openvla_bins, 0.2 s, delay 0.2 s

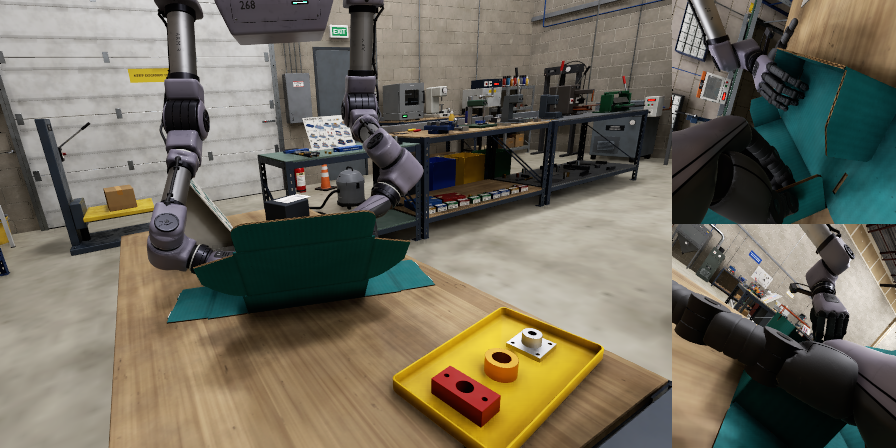R -164 150 836, 53 80 27, 85 -52 -11, 59, tips 123 11 37, 24 86 125, 5 86 125, -14 86 121, -36 86 109. L 53 78 772, 6 97 -25, 99 -4 11, 0, tips 14 -39 124, 21 -51 124, 5 -51 126, -11 -52 122, -28 -49 109. Base. Camera 378, -7 -95 -30

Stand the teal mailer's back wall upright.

128 128 128 128 128 128 150 128 128 128 128 128 128 128 128 128 128 128 128 128 128 128 128 129 132 110 130 126 0 128 128 128 128 128 128 128 128 128 128 128 128 128 128 128 128 128 128
